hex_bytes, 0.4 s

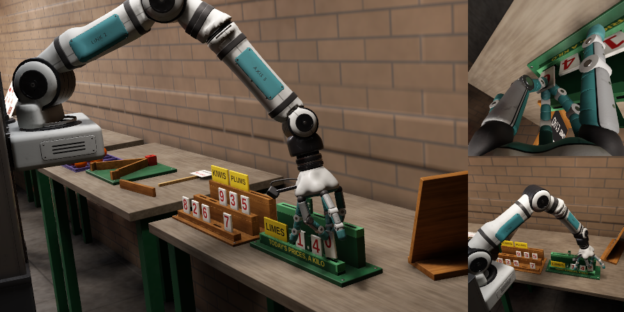R 168 484 1412, 16 96 -22, 86 -3 51, 2, tips 0 -8 146, 95 -31 143, 5 7 147, -6 8 146, -89 -29 145. Base. Camera 585, -2 20 98, 100 9 0

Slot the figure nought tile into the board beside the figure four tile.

811806824800800800F1C800800800800800800800800800800800800800800800800800800
